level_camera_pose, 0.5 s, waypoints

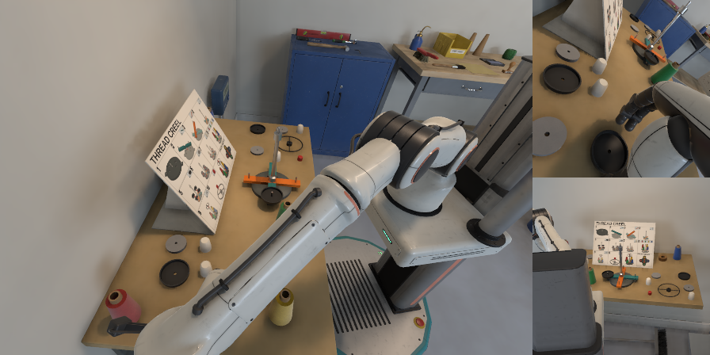R -60 624 225, 0 100 0, 27 0 96, 86, tips 21 13 177, 33 120 178, 9 119 178, -14 57 94, -30 55 84. Base. Camera 666, 5 66 75, 100 -8 0
R485656306500600500527500596086t500500500i500500500m500500500r500500500l500500500 B500500500

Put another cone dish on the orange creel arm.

R485661306500600500526500596086
